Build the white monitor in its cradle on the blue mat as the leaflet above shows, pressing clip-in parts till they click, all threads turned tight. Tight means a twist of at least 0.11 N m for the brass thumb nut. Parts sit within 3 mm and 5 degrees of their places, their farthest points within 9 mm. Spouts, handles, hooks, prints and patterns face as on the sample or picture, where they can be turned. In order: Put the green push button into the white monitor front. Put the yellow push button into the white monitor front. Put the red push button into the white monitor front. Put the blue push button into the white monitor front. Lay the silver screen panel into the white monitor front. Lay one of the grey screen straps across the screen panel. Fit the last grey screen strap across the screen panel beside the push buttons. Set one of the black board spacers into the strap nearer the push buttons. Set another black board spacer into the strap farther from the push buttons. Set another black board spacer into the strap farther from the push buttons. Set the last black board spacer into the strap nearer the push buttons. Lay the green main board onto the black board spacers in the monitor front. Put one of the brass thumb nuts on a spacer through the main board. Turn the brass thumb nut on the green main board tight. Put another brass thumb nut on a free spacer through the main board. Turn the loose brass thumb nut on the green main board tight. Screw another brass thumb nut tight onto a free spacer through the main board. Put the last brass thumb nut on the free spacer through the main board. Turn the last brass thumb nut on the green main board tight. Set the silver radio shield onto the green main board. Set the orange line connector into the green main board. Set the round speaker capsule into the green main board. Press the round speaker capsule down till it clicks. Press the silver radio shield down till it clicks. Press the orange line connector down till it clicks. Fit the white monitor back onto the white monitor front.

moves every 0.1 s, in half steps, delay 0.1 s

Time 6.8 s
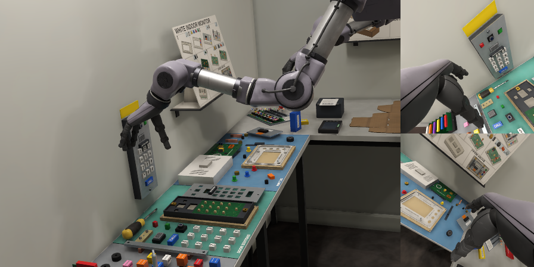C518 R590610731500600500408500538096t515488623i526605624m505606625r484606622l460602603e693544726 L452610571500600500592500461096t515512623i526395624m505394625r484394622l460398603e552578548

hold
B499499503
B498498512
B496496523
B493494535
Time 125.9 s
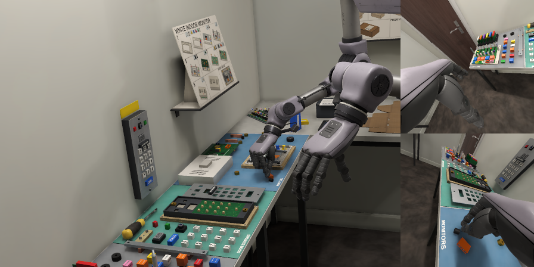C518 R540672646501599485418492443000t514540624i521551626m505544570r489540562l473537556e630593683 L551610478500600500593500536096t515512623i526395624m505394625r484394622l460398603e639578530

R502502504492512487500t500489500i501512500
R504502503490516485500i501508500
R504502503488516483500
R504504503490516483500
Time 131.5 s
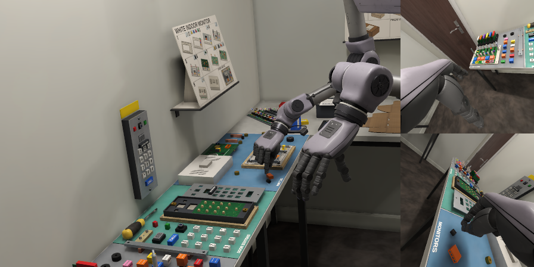C518 R540667643474596493435477427000t514542625i521552626m505544568r488541560l473538555e638592681 L551610478500600500593500536096t515512623i526395624m505394625r484394622l460398603e639578530

Ri500496498
Rt501504498
Rt501503498i500498499
Rt500492502i501511503m500500501
Rt500475504i503531504m500500503r500499502l500500501
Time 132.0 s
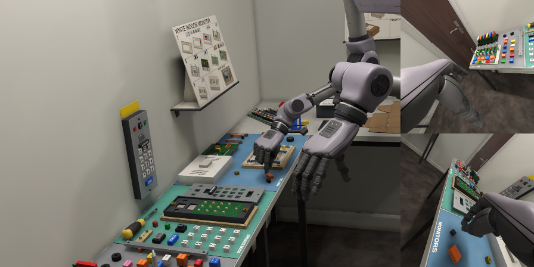C518 R540667643474596493435477427000t514542624i521553626m505544568r488541560l473539555e638592681 L551610478500600500593500536096t515512623i526395624m505394625r484394622l460398603e639578530

Rt500456501i504545500m500500505r500499504l500499502
Rt501462499m500500505r500499505l500499504
Rt501470496i502522496l500499504
Rt500483496i501511497r500500502
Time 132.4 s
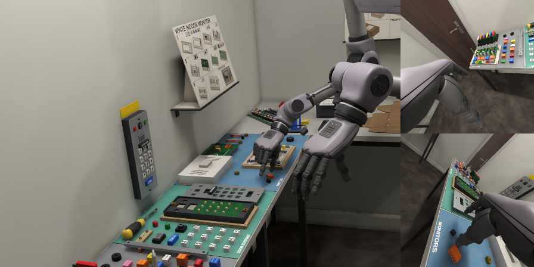C518 R540667643474596493435477427055t515500626i525597627m505543574r489540565l473538558e638592681 L551610478500600500593500536096t515512623i526395624m505394625r484394622l460398603e639578530

hold
Rt500496499
hold
Rt500507501i499497501
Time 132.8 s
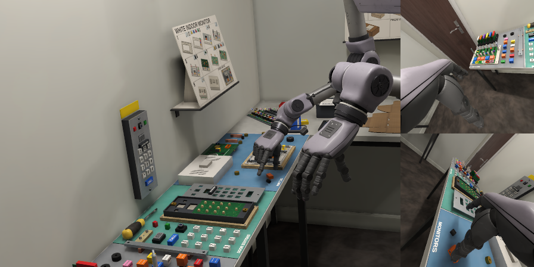C518 R540667643474596493435477427072t515488623i526605625m505544574r489540566l473537559e638592681 L551610478500600500593500536096t515512623i526395624m505394625r484394622l460398603e639578530

R500500500500504498500t500511501i499493501
R500502500500506496500t500513501i499490501
R500502500500508496500t500511501i499490500
R500504500498508496500i499490497
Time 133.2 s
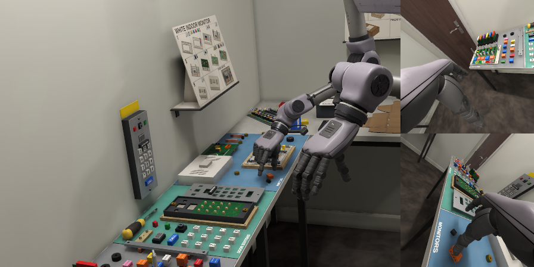C518 R540668643476597494432479430053t515501626i525594626m505544574r489540566l473537559e638592680 L551610478500600500593500536096t515512623i526395624m505394625r484394622l460398603e639578530

R500504500497510494500i499490493
R498506500497514492500t500500496i499490488
R498506498497516490500t500504492i499491487
R500506500499516490500t500508488i499491491
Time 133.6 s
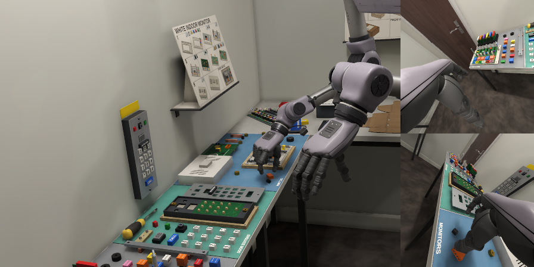C518 R540669643481598493424481437040t515506622i524579614m505544574r489540566l473537559e637592678 L551610478500600500593500536096t515512623i526395624m505394625r484394622l460398603e639578530

R498506500499516490500t500509486i499491496
R498506500497516490500t500510490i499490499
R498506500497516490500t500510495i499495500
R500508502499516490500t500511499i499495500
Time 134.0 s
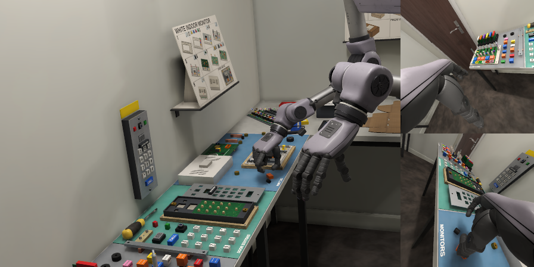C518 R540670643488599493416486447022t515519608i523568610m505544574r489540566l473537559e637592676 L551610478500600500593500536096t515512623i526395624m505394625r484394622l460398603e639578530

R500508500499518490500t500505500i500496500
R500506500497518490500t500502500
R500506500497516490500t500501500
R498506502497516490500t500502500
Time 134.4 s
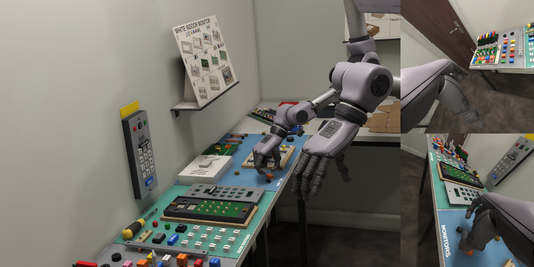C518 R540672643494600492409492458015t515524609i522564610m505544574r489540566l473537559e636592674 L551610478500600500593500536096t515512623i526395624m505394625r484394622l460398603e639578530

R498506500497518490500t500504500
R500506500499516490500t500501499i500498499m500500499
R500506500499516492500t500501500i500501500m500500499
R498504502497516492500t500501500i500501500m500500501
